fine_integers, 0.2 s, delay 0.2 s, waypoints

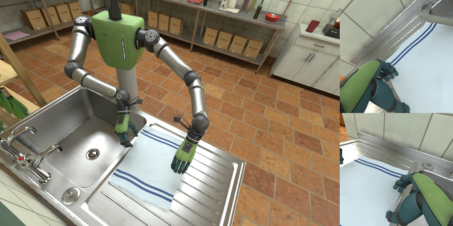R 577 302 344, 11 46 -88, 99 -8 8, 55, tips 15 12 124, 24 82 126, 6 82 125, -10 40 66, -21 39 60. L 626 550 343, 3 -2 -100, -96 29 -4, 72, tips 15 3 125, 21 -85 126, 4 -84 125, -12 -85 122, -28 -86 110. Camera 980 527 1041, -68 -10 -73, -24 97 10
57691,30188,34447,-20469,-19231,-5970,5494,1471,1167,12417,2395,8161,12557,604,8162,12495,-989,4007,6578,-2140,3912,5953,62593,54991,34318,-18582,25151,-523,7209,1476,251,12491,2070,-8482,12552,401,-8436,12533,-1249,-8490,12162,-2765,-8571,10960

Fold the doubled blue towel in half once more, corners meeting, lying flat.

58532,30623,33568,-20321,-19095,-6258,5508,1483,1142,12417,2392,8179,12558,600,8167,12490,-993,3998,6576,-2116,3869,5948,62961,55206,33518,-18907,24902,-520,6078,1476,-749,12491,2070,-8082,12552,401,-8136,12533,-1249,-8090,12162,-2765,-8371,10960
